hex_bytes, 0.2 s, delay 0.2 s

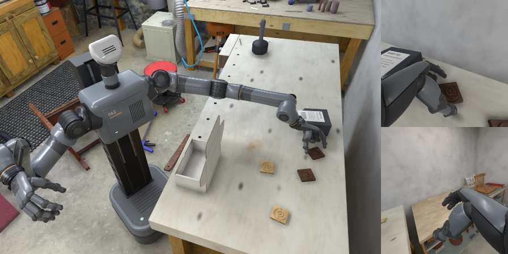R -438 685 423, 75 66 4, 26 -24 -94, 66, tips 17 5 124, 27 88 125, 6 88 125, -16 89 121. L 510 957 814, 18 79 -59, -92 -8 -38, 51, tips 17 0 124, 28 -92 125, 6 -44 75, -13 -40 67. Base. Camera 984, -4 70 72, 100 6 0

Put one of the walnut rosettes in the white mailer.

8008008008008008004EB8008008008008008008008008008008008007E77FB82C800800800770800800800800800800800800800800800800800800800
